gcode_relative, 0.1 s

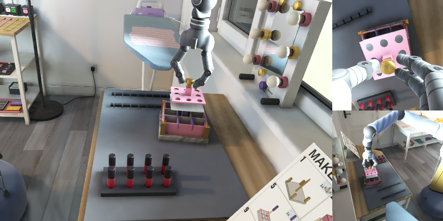R 537 -904 971, -1 0 -100, 35 -94 -1, 31, tips 0 -28 177, 15 26 178, -15 26 178. Base. Camera -220 -1343 1337, 71 49 -50, 61 -78 11

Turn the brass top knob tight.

G91 G1 X0.1 Y0.7 Z0.9 A0.1 B0.1 C9.8 S31.1
M100 (middle) 0.0 0.9 -0.3
